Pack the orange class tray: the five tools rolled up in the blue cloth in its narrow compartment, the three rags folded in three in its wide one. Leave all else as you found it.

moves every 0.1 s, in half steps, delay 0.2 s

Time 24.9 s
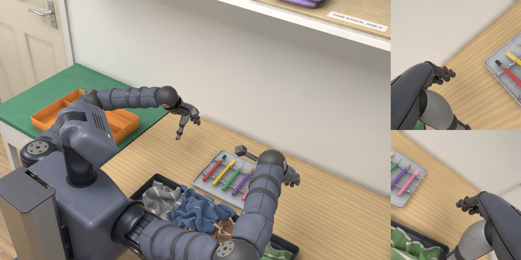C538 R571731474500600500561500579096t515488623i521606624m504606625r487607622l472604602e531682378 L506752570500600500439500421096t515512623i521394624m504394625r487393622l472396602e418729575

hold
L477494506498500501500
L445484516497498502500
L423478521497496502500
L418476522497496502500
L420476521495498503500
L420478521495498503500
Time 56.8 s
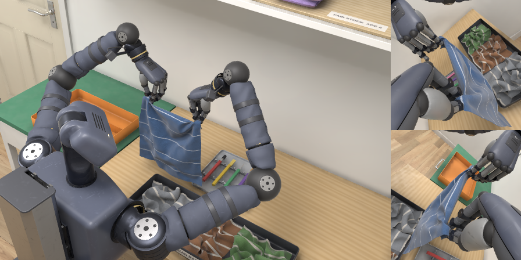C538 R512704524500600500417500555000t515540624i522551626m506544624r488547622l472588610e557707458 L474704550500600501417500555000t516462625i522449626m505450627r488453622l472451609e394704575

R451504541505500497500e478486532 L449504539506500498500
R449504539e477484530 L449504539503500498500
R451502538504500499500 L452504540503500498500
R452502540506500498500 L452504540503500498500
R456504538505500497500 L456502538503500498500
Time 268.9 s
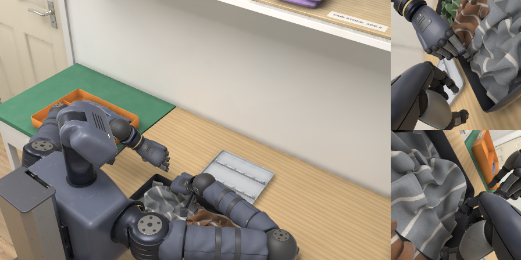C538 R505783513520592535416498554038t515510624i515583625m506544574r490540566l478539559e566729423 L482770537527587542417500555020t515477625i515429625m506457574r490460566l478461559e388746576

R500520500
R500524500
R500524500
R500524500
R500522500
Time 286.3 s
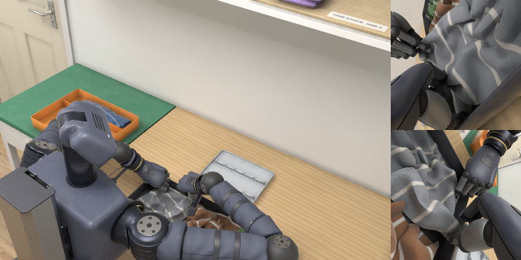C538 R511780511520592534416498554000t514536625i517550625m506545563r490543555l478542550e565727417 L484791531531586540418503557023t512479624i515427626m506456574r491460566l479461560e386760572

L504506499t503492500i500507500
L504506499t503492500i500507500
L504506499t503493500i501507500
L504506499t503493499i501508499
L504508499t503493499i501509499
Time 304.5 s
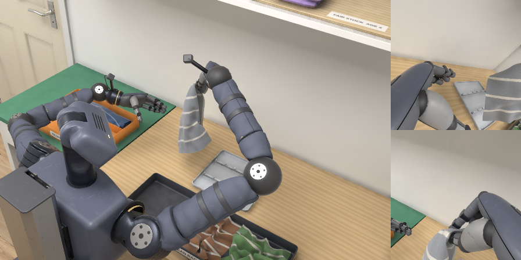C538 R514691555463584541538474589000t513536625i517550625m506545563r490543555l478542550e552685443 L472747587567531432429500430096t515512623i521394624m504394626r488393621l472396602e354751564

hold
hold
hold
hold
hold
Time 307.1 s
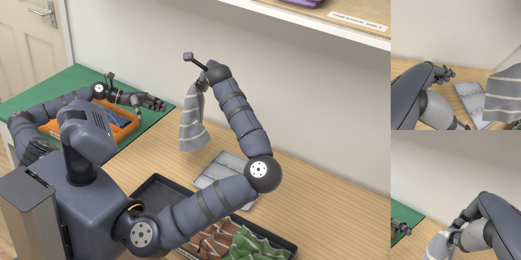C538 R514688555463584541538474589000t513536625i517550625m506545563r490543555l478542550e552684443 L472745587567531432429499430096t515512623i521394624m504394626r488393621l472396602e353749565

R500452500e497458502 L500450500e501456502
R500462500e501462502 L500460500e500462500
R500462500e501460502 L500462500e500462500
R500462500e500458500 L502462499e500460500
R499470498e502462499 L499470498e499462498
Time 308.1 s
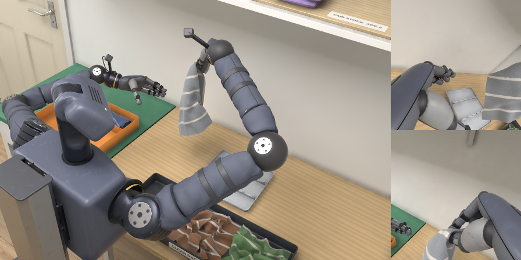C538 R514671555463584541538474589000t513536625i517550625m506545563r490543555l478542550e552665443 L471728587567531432429499430096t515512623i521394624m504394626r488393621l472396602e353730564

hold
hold
hold
hold
hold
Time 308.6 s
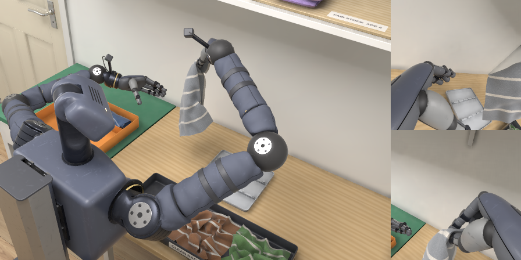C538 R514671555463584541538473589000t513536625i517550625m506545563r490543555l478542550e552665443 L471728587567531432429500430096t515512623i521394624m504394626r488393621l472396602e353730565

R495498496499490498500 L504508495495504496500t500496501i500508501m500504499r500504500l500503502
R491498494498482497500 L509518492490506492500t500488502i500515502m500512500r500512500l500509505
R491500494498478497500 L512526489490506492500t500489501i500513501m500512500r500512500
R491500494499478496500 L512524489490508492500t500492500i500505500m500511500r500511500l500508504
R490500492499478496500 L511522488489508491500t500497500i500502500m500505500r500505500l500503501
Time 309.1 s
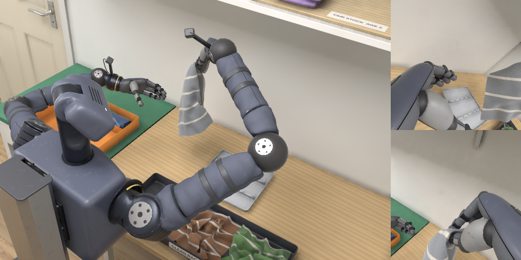C538 R513670554461585537530474592000t513536625i517550625m506545563r490543555l478542550e552666444 L473730586566525429427499432087t515505625i521405626m504401625r488401622l472402605e354732564

R489500491498478497500 L511522488489508491500i500499500m501500500l500502501
R487498492498478497500 L511524488490508492500t500494501i500504500m500501500
R488498493499480496500 L512524489488506493500t500497500i500501500
R488498493499480496500 L512524489487506492500t500495500i500502500m500502500l500499500
R490500492499478498500 L511524488489508491500t500489500i500505500m500504500
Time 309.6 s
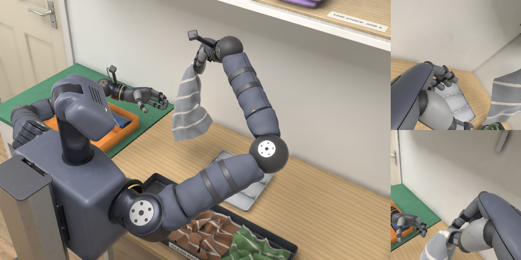C538 R510671552458587527509474596000t513536625i517550625m506545563r490543555l478542550e554670447 L476736582562513422422498438074t515498625i521410626m504408625r488408622l472408608e359741563

R490500492499478498500e499506513 L511522488490508492500t500499500i500501500m500501500
R491500494499478496500 L512522489490508492500t500503500i500498500m500499500
R488498493499478496500 L511522488489508491500e527540486
R487498492498478497500 L511524488487506492500e528544484
R488498493499480496500 L511524488488506493500e528540484
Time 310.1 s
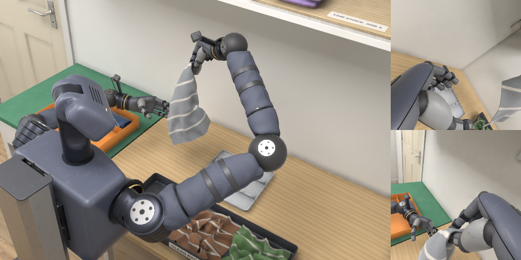C538 R507671550457588518488475596000t513536625i517550625m506545563r490543555l478542550e554673451 L479742579557500417418498444069t515495625i521411626m504410625r488408622l472407608e364749562

R488500493499480496500 L512524489490508492500e530536484
R487500492498478497500 L514524488490508492500e532534483
R488500493498478497500 L513524487489506491500e529534482
R488498493499478496500 L511524488489506491500e529534482
R488498493499478496500 L511524488490508492500e534532482
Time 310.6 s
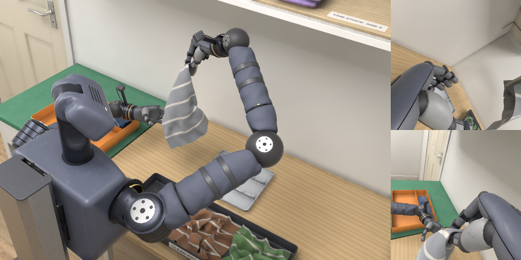C538 R503670547457590508468477592000t513536625i517550625m506545563r490543555l478542550e553674456 L482748576550487415414499449072t515496625i521409626m504409625r488408622l472407608e372760557

R488498493499480496500 L512522489490508492500e535528481
R488500493498480497500 L512522489488508493500e531526481
L507514493e519516489
R497500499499496498500
hold
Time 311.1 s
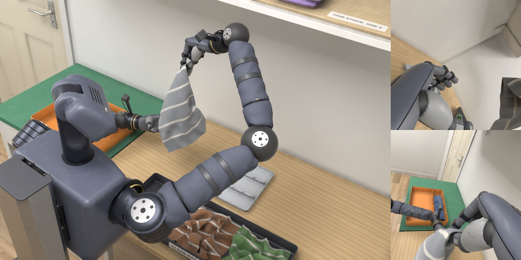C538 R500671545460592499451479584000t513536625i517550625m506545563r490543555l478542550e550675462 L484754573543474414411500455072t515496625i521409626m504409625r488408622l472407608e381768552

hold
hold
hold
hold
hold
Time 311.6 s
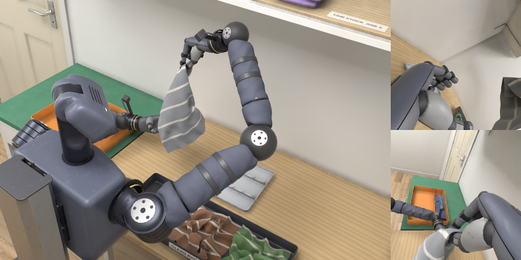C538 R500670545461592499450480584000t513536625i517550625m506545563r490543555l478542550e550675463 L484754573543474413410500455072t515496625i521409626m504409625r488408622l472407608e382769552

hold
hold
hold
hold
hold
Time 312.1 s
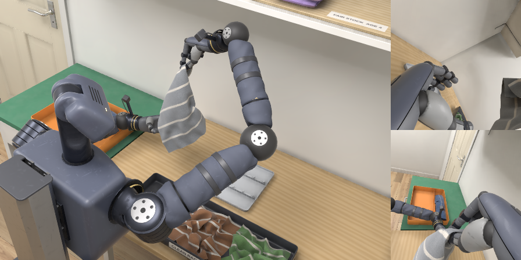C538 R500670545461592499450480584000t513536625i517550625m506545563r490543555l478542550e550675463 L484754573543475413410500455072t515496625i521409626m504409625r488408622l472407608e382769552

hold
hold
hold
hold
hold
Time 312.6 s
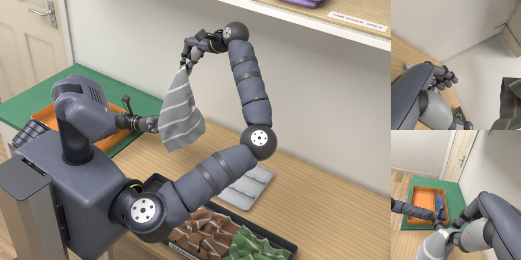C538 R500670545461592499450480584000t513536625i517550625m506545563r490543555l478542550e550675463 L484754573543475413410500455072t515496625i521409626m504409625r488408622l472407608e382769552

hold
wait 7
R499506496504492499500 L508490497503504501500t500501500i500501500m500502500r500502500l500504501
R498512494506484498500 L514480495506508501500t500493500i500509500m500510500r500510500l500508501
R500516493506482498500 L517476493508510502500t500491500i500510500m500510500r500511500l500508501
R500516493509482499500 L517478493508510502500i500504500m500505500r500505500l500506500
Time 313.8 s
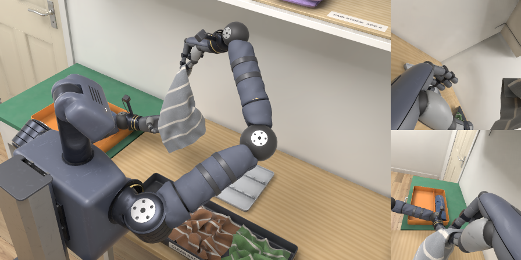C538 R500671545461592499448479583000t513536625i517550625m506545563r490543555l478542550e550676463 L485753572542475413410500456072t515497625i521409626m504409625r488409622l472408608e382768552

R497514492509482499500 L517478493507510503500t500498500i500503500m500503500r500503500
R497514492506482498500 L517476493507510503500t500498500
R498514494506482498500 L517476493508510502500t500500499m500501500
R498514494508480497500 L518476495508510502500t500491499i500505500m500503500
R500516493508480497500 L518476495507510503500t500499500i500501500m500501500
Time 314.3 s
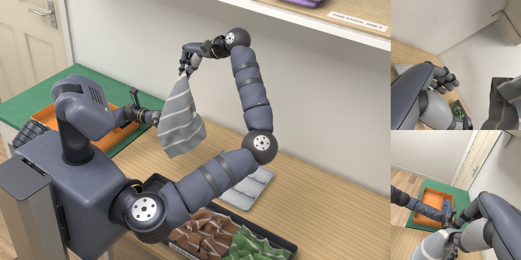C538 R500675543463593499434475571000t513536625i517550625m506545563r490543555l478542550e552681464 L489747570534482408406501465055t515489625i521418626m504419625r488418622l472417609e388764557

R499514491506482498500 L517476493507510503500
R497514492506482498500 L517478493508510502500t500503500m500499500
R497516492508482497500 L517476493508510502500
R498514494509482499500e502512503 L517476493507510503500
R498514494507482500500e501508504 L517478493508510504500
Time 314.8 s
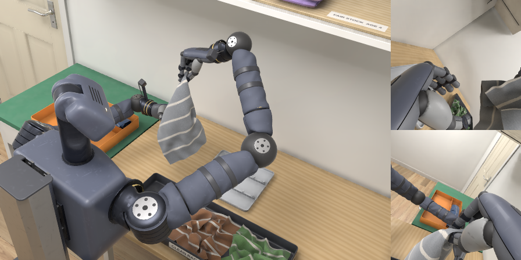C538 R500679541465594499422472556000t513536625i517550625m506545563r490543555l478542550e552685467 L494741569525489404403502475051t515486625i521420626m504420625r488419622l472417609e395759562

R497514492506482498500 L517478493508510502500
R497516492506480498500 L517476493508510502500
R498514494508480497500 L517476493507510503500
R498514494506484498500 L517478493507508503500
R499508496504490499500 L508486494506506501500
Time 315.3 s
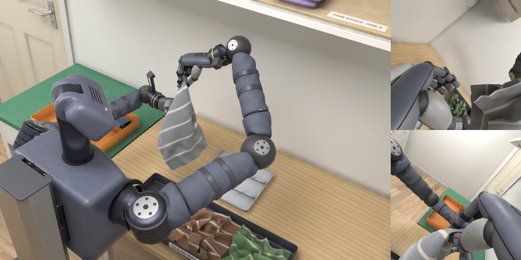C538 R499683539466594499414469540000t513536625i517550625m506545563r490543555l478542550e552688469 L498735567516497401401501484052t515487624i521420626m504420625r488419622l472417609e403753565

hold
L500500500
L500500500
hold
hold
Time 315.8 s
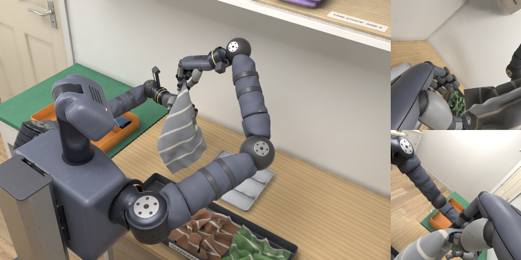C538 R499685539467594500410469531000t513536625i517550625m506545563r490543555l478542550e552690470 L500732566511501401401500489052t515487624i521420626m504420625r488419622l472417609e407750566

R499500498
hold
hold
hold
hold
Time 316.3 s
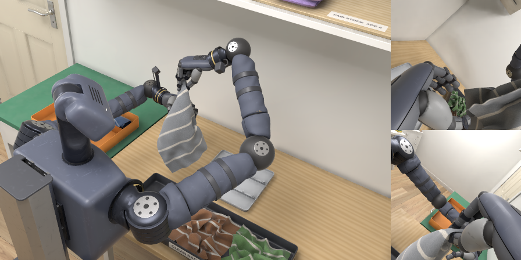C538 R499685539467594500410469532000t513536625i517550625m506545563r490543555l478542550e552690470 L500732566511501401401500489052t515487624i521420626m504420625r488419622l472417609e407750566

hold
hold
hold
hold
hold
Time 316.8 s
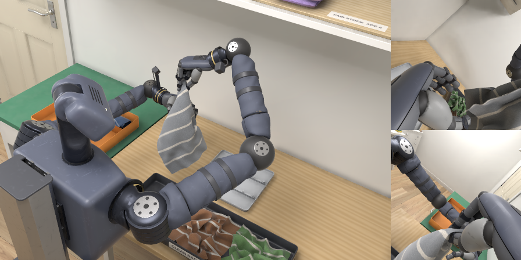C538 R499685539467594500410469532000t513536625i517550625m506545563r490543555l478542550e552690470 L500732566511501401401500489052t515487624i521420626m504420625r488419622l472417609e407750566

hold
hold
hold
hold
hold
hold
